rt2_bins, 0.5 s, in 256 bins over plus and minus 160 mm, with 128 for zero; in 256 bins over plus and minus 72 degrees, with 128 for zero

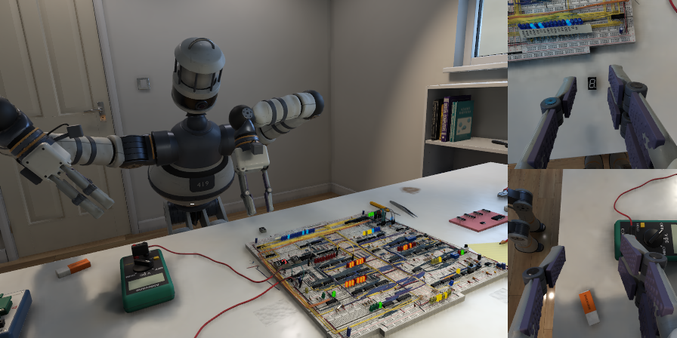R 475 -309 143, -1 60 -80, 100 1 0, 60. L 498 36 65, 44 -4 -89, -10 -99 0, 35. Camera 1175 -260 339, -89 38 -24, 40 91 -6

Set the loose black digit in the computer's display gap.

0 128 128 128 128 128 128 128 130 128 109 128 128 129 202
